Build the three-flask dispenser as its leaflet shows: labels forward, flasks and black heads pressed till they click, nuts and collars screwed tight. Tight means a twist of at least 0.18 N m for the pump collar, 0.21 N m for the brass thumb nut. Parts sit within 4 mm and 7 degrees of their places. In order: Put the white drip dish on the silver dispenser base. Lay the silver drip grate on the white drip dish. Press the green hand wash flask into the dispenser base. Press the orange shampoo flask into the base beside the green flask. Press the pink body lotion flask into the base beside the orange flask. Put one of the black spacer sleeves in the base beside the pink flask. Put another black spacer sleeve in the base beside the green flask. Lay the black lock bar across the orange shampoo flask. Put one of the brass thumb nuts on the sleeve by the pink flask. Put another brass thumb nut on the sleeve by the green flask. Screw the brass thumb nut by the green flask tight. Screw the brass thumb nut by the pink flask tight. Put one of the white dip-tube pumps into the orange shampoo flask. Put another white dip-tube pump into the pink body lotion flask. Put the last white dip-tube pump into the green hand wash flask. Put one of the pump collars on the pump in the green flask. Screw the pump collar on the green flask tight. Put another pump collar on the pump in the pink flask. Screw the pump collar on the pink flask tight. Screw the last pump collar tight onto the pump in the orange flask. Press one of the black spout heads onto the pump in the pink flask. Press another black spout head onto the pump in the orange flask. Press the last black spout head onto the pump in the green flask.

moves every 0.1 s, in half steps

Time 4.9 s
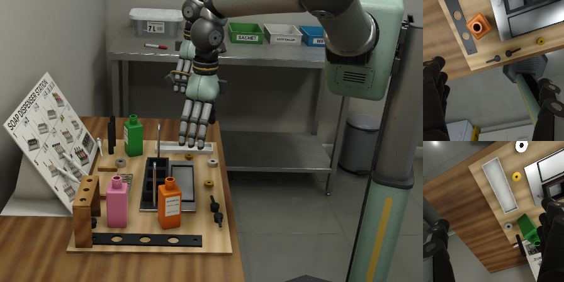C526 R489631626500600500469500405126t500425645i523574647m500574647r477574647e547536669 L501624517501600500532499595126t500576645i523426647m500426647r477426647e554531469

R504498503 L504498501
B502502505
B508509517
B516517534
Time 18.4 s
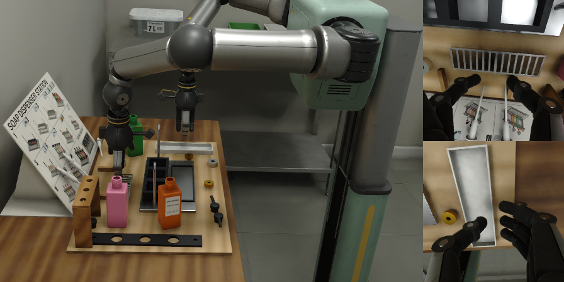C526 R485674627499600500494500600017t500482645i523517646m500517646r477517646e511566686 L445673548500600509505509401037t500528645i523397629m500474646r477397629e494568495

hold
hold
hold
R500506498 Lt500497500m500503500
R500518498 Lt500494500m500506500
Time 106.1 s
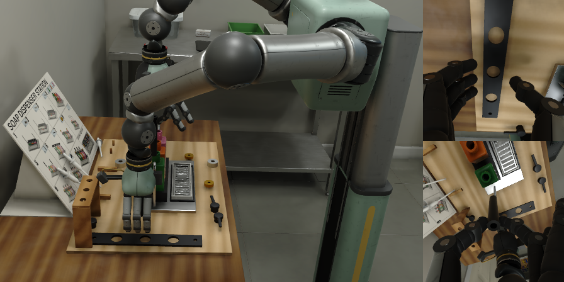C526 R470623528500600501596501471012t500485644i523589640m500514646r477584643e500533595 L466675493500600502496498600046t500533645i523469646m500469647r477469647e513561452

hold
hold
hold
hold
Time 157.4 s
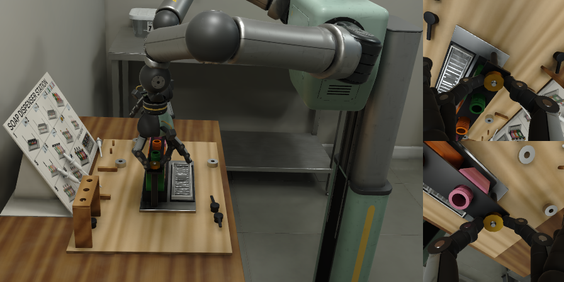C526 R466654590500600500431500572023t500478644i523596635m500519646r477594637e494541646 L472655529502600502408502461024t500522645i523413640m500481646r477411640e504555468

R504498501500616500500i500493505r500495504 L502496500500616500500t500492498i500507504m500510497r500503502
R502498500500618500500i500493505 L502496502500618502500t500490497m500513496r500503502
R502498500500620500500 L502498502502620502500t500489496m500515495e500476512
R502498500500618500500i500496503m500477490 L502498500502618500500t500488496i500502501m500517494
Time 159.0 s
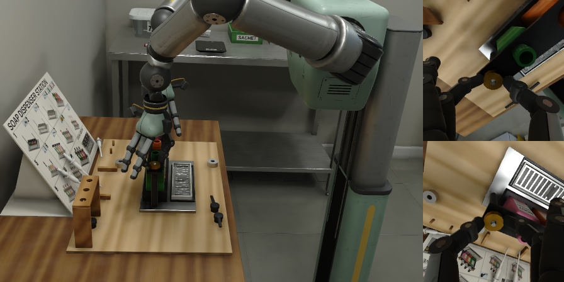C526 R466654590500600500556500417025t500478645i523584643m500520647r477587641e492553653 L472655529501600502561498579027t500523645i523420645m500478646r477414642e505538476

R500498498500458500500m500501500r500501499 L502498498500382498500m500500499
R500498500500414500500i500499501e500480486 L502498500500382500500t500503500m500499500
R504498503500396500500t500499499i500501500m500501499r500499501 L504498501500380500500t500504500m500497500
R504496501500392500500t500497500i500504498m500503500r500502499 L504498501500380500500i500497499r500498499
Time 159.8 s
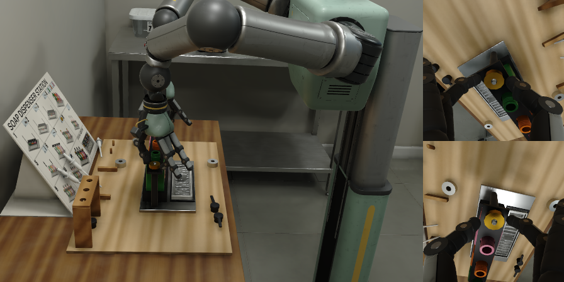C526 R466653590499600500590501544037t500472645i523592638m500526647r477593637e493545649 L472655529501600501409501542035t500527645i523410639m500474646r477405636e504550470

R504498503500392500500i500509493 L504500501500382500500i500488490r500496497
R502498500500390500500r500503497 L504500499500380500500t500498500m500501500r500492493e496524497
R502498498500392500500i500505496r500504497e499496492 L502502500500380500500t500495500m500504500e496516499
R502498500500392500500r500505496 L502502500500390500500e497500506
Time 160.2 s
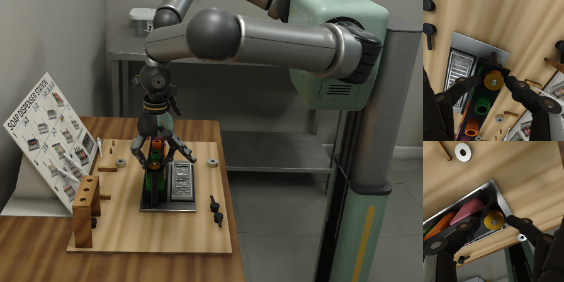C526 R466653589500600500529500596037t500472645i523600631m500526647r477596635e494541647 L472655529501600502410502456031t500525645i523402633m500476646r477400631e504554468

R504500503500392500500e498506500 L502500500500430500500t500495500m500504500
R502500500500392500500 L504496503500474500500m500504500r500498498
R504502501500390500500i500502498r500504497e497512506 L504498501t500496499i500496497m500505499
R502498500498392502500t500501500m500498500 Lt500491497i500499499m500513496r500501501
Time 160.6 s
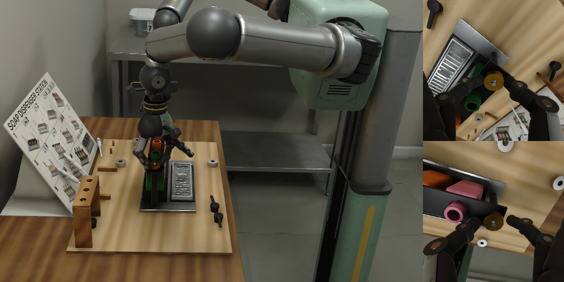C526 R466654589500600500450500587037t500472645i523601631m500526647r477601631e494542647 L472655529501600502421502438025t500522645i523400632m500480646r477400632e504554469

R504500501500392500500t500505500m500495500 Lt500485495i500503502m500520492r500504503
R502500500500400500500m500495500 Lt500485494i500506505m500521491r500506505
R502500500500438500500t500504500m500495500 Lt500484494i500506505m500522491r500507505
R502498500500478500500m500499500 Lt500484494i500507505r500506505
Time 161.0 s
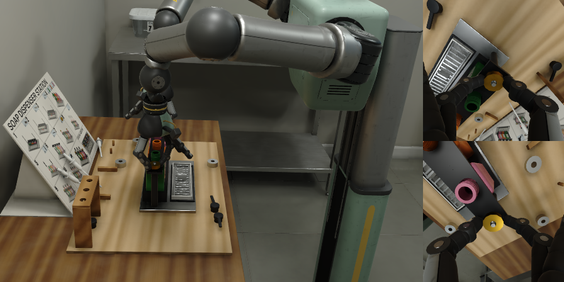C526 R466654590500600500411500545028t500476645i523600631m500522647r477601631e494539645 L472655529501600502421502438022t500521644i523406636m500482645r477407637e504554469

Rt500504499i500502498m500493498r500501499 Lr500506504
Rt500510497i500499501m500484494r500498501 Li500504503r500506504
R504498501500508500500t500516494i500496504m500476490r500495504 L502498500500508500500i500505503
R504498501500546500500i500493505r500494505 L502496500500550500500i500504502r500504502
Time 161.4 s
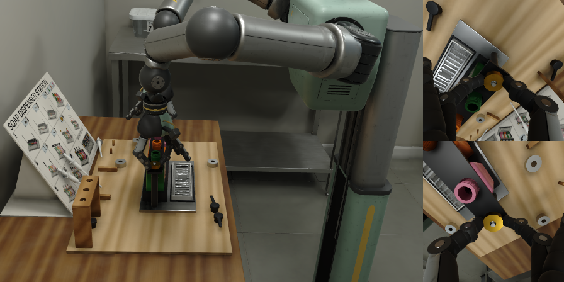C526 R466654590500600500414500551023t500478644i523597634m500519646r477595636e494540645 L472655529502600502417502444022t500521644i523413641m500481646r477413641e504554469

R502498500500586500500t500515495i500493505m500477491r500495504 L502496500500594502500e498478516
R502496500500604500500i500493505r500496502 L502498500500614502500i500503501r500503501
R502498500500610502500i500493504r500497502 L502496500500622500500i500504502r500504502
R502498500500608502500i500493504r500497502 L502496500500620500500i500505503r500505502e500476516
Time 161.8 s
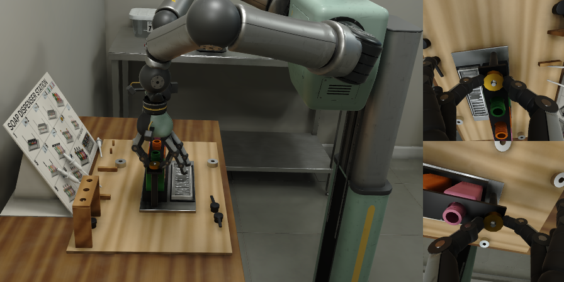C526 R466654590499600500474500596023t500478644i523588640m500519646r477590639e493545649 L472655529502600501403501526022t500521644i523417643m500481646r477417643e504549471

R502498498500608500500i500494503r500495503 L502496500500620500500i500505502r500505502
R502498498500608500500i500493503r500496502e495520505 L502496500500620500500
R502498498500610500500 L502498500502622500500
R502498498500610500500i500495503r500497501 L502496500502620502500
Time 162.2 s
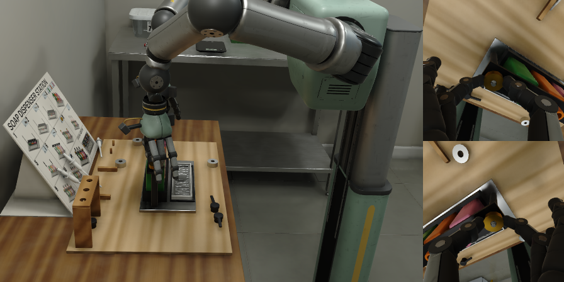C526 R466654590500600500552500585023t500479644i523580644m500519646r477585642e493549651 L472655529502600502460499592022t500521644i523422645m500481646r477421645e504544474

R502498500500610500500i500497502r500496502 L504496501500620502500e503470519
R502498500500608500500r500495502 L504496501500618500500
R502498498500608500500r500495502e497518504 L502496500500620500500
R502498498500606500500e499502496 L502496500500620500500
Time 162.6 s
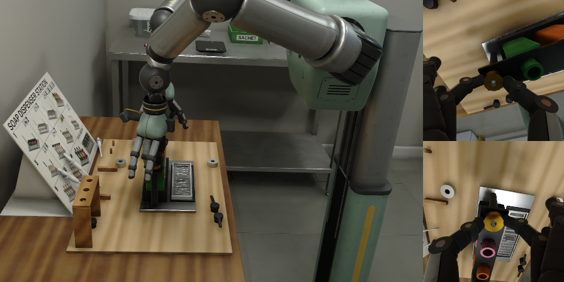C526 R466654590500600500598500521023t500479644i523578645m500519646r477579644e492554653 L472655529501600501547498589022t500521644i523422645m500481646r477421645e505538478

R502498498500608502500e499496494 L502496498500612500500t500488496i500501500m500517494
R502498498500608502500 L502494498500570500500t500496499i500501500m500506498
R502498498500608500500e498504498 L502494498500516500500t500501500i500499500m500499500e497510492
R502498500500608500500e499496494 L504496501500454500500i500499500e493548463
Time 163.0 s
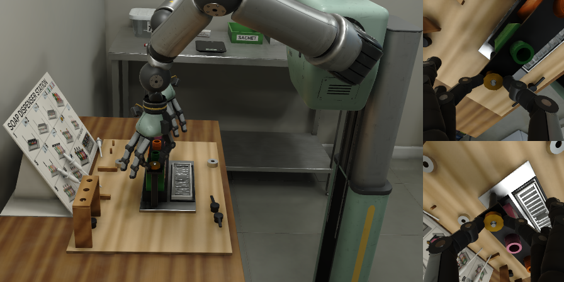C526 R466654590499600500582500443023t500479644i523578645m500519646r477579644e492554653 L472655529501600501574498567026t500522645i523421644m500479646r477421645e505535480

R500498498500602500500t500510496m500482493 L504498499502406500500t500501500
R500496498500562500500t500504499m500494498 L505500497500384500500m500500499
R502496500500516500500t500499500m500501500 L502498500500380500500t500503500m500499500
R502496502500458500500 L502496502500382500500t500504499m500496499
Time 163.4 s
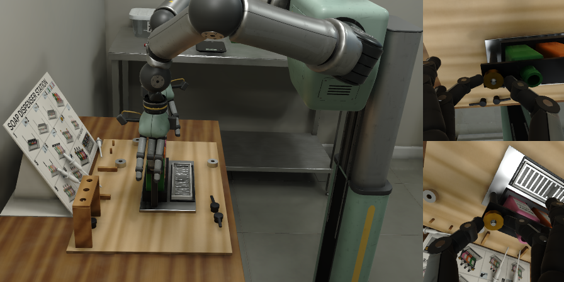C526 R466654590499600500560500420026t500478645i523578645m500521646r477579644e492555653 L472655529501600502499498600029t500524645i523421645m500478646r477421645e505544473

R504498501500414500500t500499500m500501500e500482488 L504498501500380500500t500503499m500497500
R504498499500396500500 L504498499500380500500t500502500i500493497r500493497
R504496501500390500500t500497500m500501500 L504500499500378500500i500486492m500498501r500487493
R502496500500390500500t500496500m500503500e502478488 L502500500500380500500i500486492r500486492e494524499
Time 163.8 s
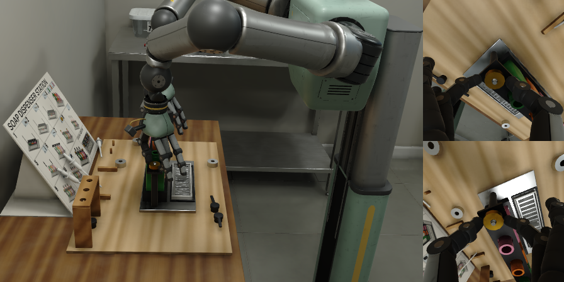C526 R466653590500600500599500484029t500476645i523578645m500522647r477579644e493551652 L472655529501600502421500562035t500527645i523412640m500475646r477413640e504550469

R502496500500390500500i500503499r500503499 L502500502500380498500t500501500i500487491r500487491
R502498502500390500500i500513493m500503500r500512494 L502500502500380500500i500489492r500488491
R504498501500394500500i500517490r500514492e502478486 L504500501498382500500t500499500i500491493m500501500r500490492e496516499
R502498500500394502500t500499500i500516489r500513491 L504500501498382500500t500496500m500505500r500494495e497498506
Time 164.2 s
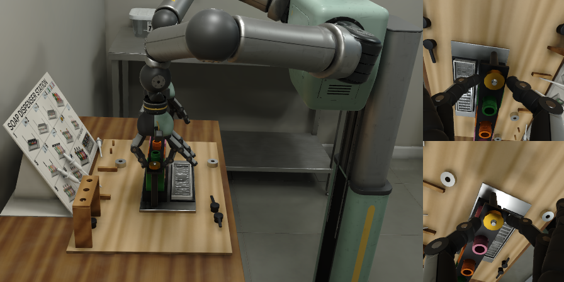C526 R466653589500600500579500561035t500473645i523592638m500526647r477590638e493546649 L472655529501600501403502477035t500527645i523398630m500475646r477399630e504555468

R502498500500392502500i500510492r500513491 L502500500500390500500
R502498500500390500500i500508494 L502500500500430500500t500496500m500505500
R502498500500392500500r500506495e499494492 L502500498500476500500t500496500
R502498500500392500500i500504497 L502500500500496500500t500497499m500506498r500501501
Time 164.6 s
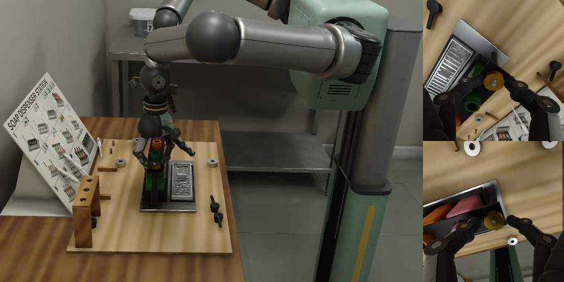C526 R466653590499600500509500600036t500473645i523602630m500526647r477600631e494542647 L472655529501600502421502438026t500523645i523398629m500480647r477397629e504556468

R504500501500392500500r500503497e498504498 Lt500492497i500503503m500514495r500505504
R502500500500392500500r500503498 L504498501t500486495i500506505m500522491r500506505
R502502500500392500500t500501500m500498500r500503497 Lt500486495i500508506m500522491r500506505
R502500500500392500500t500504500m500495500 Lt500485495i500506505m500522491r500506505
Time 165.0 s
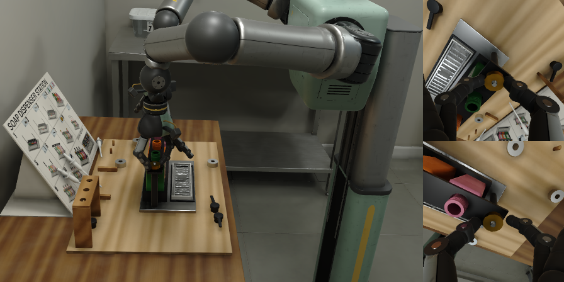C526 R466654590499600500434499575035t500473645i523603629m500525647r477601630e494540646 L472655529501600501421502438022t500522644i523404635m500482646r477403634e504556468

R504500501500398500500m500495500 Li500507505r500506505
R504498501500438500500t500504500m500495500r500501499 Li500507505r500507505
R504498501500476500500t500502500m500499500 Li500506504r500507504
Rt500504499i500499501m500492498r500499501 Li500506504r500506504
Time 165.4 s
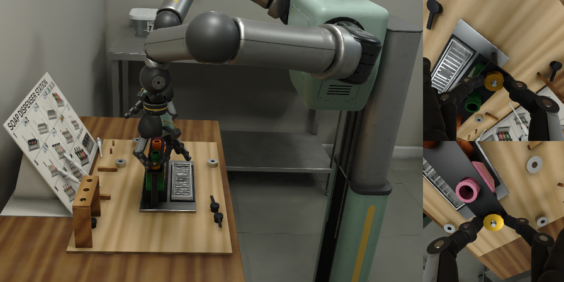C526 R466654590500600500410499544027t500477645i523603629m500521647r477602629e495538644 L472655529501600502421502439022t500522644i523411640m500482646r477412640e504556468

Rt500510497i500496503m500483494r500495504 Lr500506504
R502498500500508500500t500515495i500493506m500476490r500494505 L502498500500508500500r500506503
R502498500500546500500i500494505r500494505 L502496500500550500500r500502501e499486508
R502498500500586500500t500515494i500494505m500477490r500494505 L502496500500594500500r500501500
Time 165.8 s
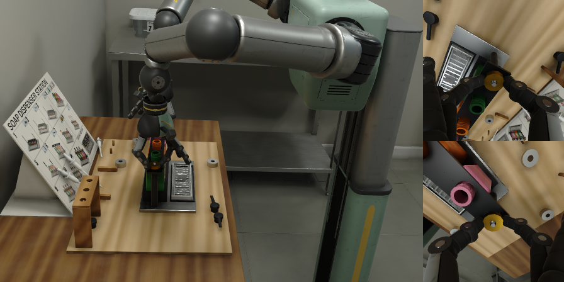C526 R466654590500600500423500564023t500478644i523596635m500519646r477596634e494539645 L472655529502600501408502460022t500522644i523415642m500482646r477417643e504554469

R502498500500606500500i500494505r500493505 L502496500500614502500r500502501
R502498500500608502500i500493505r500493504 L502496500502620502500e500474512
R502498500500608502500t500515495r500493504 L502496500500620500500
R502498500500610500500r500493504 L502496500500622500500
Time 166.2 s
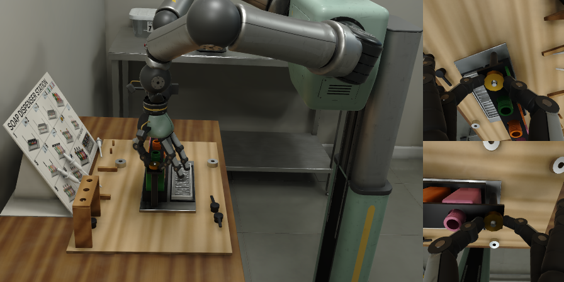C526 R466654590499600500493500600022t500479644i523589640m500519646r477588640e493544648 L472655529501600501411501546022t500522644i523415642m500482646r477419644e504549471

R502498500500610500500i500497502r500493504 L502496502500620500500
R502498498500610500500r500493504 L502496502500620500500e499476518
R502498500500608500500r500493503 L502496500502620500500
R502498500500606502500e497520506 L502496500502618500500
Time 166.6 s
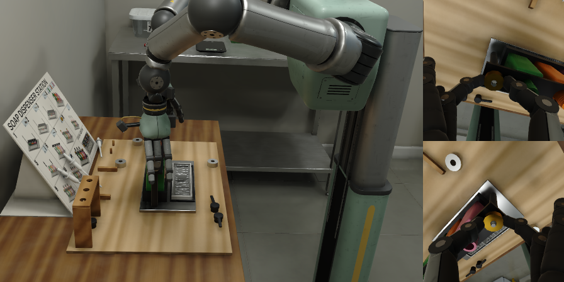C526 R466654590500600500568500573022t500479644i523587641m500519646r477579644e493550651 L472655529502600502482499598022t500522644i523415642m500482646r477419644e504544473

R502498500500608502500 L502496500500618502500e501472522
R502498500500608500500 L502496500500618502500
R502498500500608500500 L502496500500620500500
R502498500500610500500e498510500 L502496500500614500500t500489496m500517493r500501500
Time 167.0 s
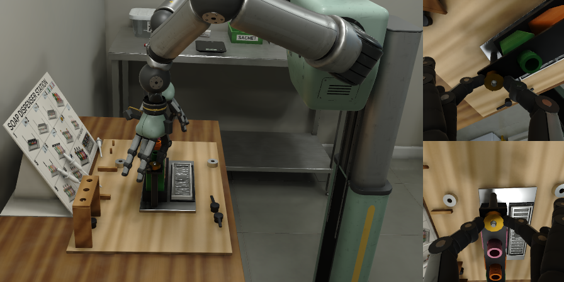C526 R466654590499600500600501501022t500479644i523587641m500519646r477577645e492555653 L472656529501600501564498577022t500522644i523415642m500482646r477419644e505538477

R502498500500608500500 L504494501500568500500t500496499m500506498
R502498500500610500500e499496494 L504494501500518500500t500501500m500499500r500499500e499508496
R502498500500608500500e499494494 L504496501500454500500r500499500
R502498498500600500500t500511496m500482493 L502498498500406500500t500501500
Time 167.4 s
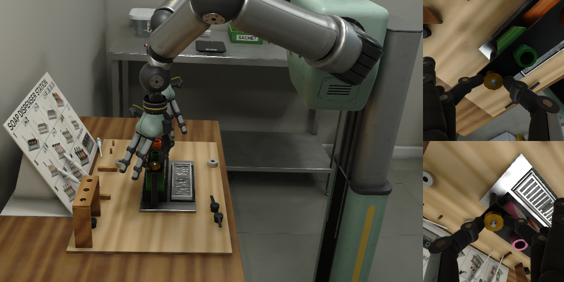C526 R466654590500600500570500428022t500479644i523587641m500519646r477577645e492554653 L472655529501600501561498579026t500523644i523415642m500479646r477419644e505538477

R502496500500564500500t500504499m500493498 L502498498500382500500t500501500m500500499
R502496500500516500500t500499500m500501500 L504498501500380500500t500503500m500498500
R502496500500454500500 L504498501500382500500t500504500m500497500
R502496498500404500500t500499500e500482488 L504498501500380500500
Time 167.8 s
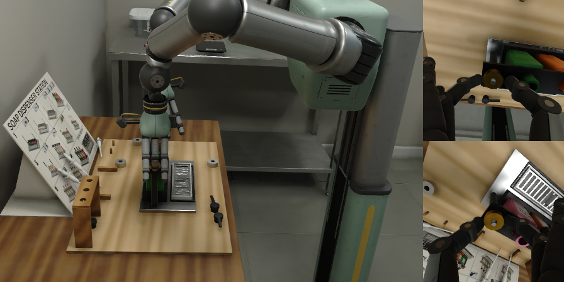C526 R466654590500600500574500433026t500478645i523587641m500522647r477577645e492555653 L472655529501600502476499597032t500526645i523415642m500477646r477419644e504545473

R504498501500384500500t500499500m500500499 L502498498500380500500t500502500i500492495m500497500r500491494
R502496500500382502500t500497500i500502499m500503500r500503499e502474488 L502498498500382500500i500488491r500488492
R502496500500382500500t500495500i500506496m500504500r500510495 L504500501500382500500i500489492r500487491
R502496500500382500500i500507495m500504500r500514492 L504500501498382500500i500493494m500499500r500488492
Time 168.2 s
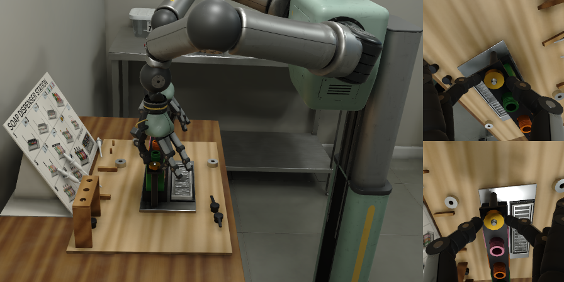C526 R466653590500600500599500515033t500474645i523591639m500525647r477583642e493549651 L472655529501600502409500542035t500527645i523406637m500475646r477407636e504551470

R502498500500380500500t500497500r500514492e502476486 L502500500498380500500i500494495r500491494e496522497
R504500501500380500500i500509493m500501500r500511493 L502500502500380500500t500499500i500492493m500501500r500493494
R504498501500380500500r500509494 L504502503500382500500t500495500m500505500e498508502
R502498500500378500500i500507494r500508494 L504502499500386500500r500498498e497500508
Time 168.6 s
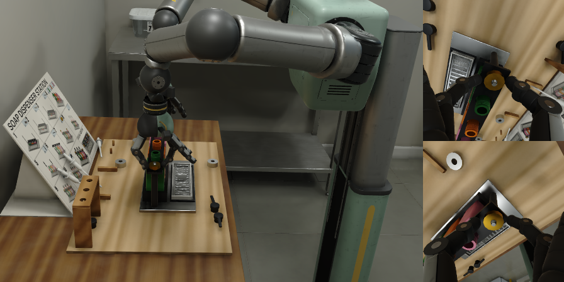C526 R466653589500600500549500587036t500472645i523599633m500526646r477598633e493544648 L472655529501600501410502457031t500525645i523402633m500477646r477401632e504554469

R502498500500380500500i500504496r500506495 L502498500500430500500t500496500m500505500
R502502500498380500500t500501500i500504497m500499500e505472480 L502498500500474500500t500499500m500502500
R502502500498382500500t500505500m500495500 Lt500494498i500498498m500509497r500499499
R504500501500388502500 Lt500489496i500502501m500516494r500503502
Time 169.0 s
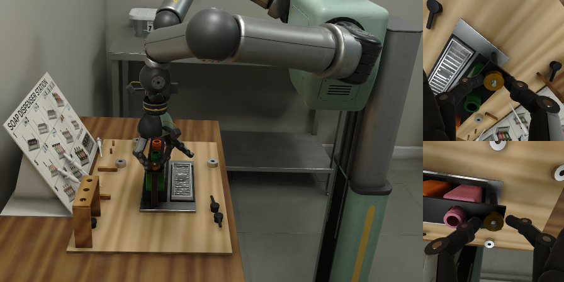C526 R466654590500600500463500593032t500474645i523601630m500524646r477602629e495538644 L472655529501600502421502438025t500523644i523402633m500480646r477401632e504554469

R504498501500432502500t500505500m500495500 Lt500487495i500505504m500519492r500506504
R502498500500476500500t500501500m500499500 Lt500486495i500505504m500520492r500506504
Rt500504499i500498501m500492498r500498501 Li500503502m500520492r500503502
Rt500510497i500494505m500484494r500494505 Li500502502r500501500
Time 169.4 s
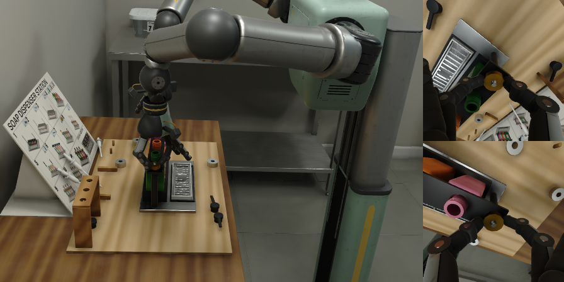C526 R466654590500600500444500583025t500477645i523601630m500520646r477601630e495536643 L472655529501600501421502439023t500522644i523409639m500481646r477412641e504554469

Rt500516494i500494505m500477490r500494505 Lt500486496i500502501m500521492r500499499
Ri500494505m500478491r500494505 Lt500486495i500502501
Ri500494505m500478491r500494505 Lm500522491r500497498
Rt500515495i500493505r500493505 L504496501
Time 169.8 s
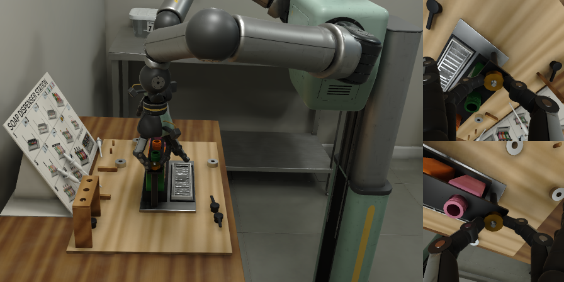C526 R466654590500600500445500583022t500479644i523594636m500519646r477594636e495536643 L472655529501600502421502439023t500521644i523415643m500481646r477415643e504554469

Ri500493504r500493504
Ri500493504r500493504
Ri500493504r500493504
Ri500493504r500493504
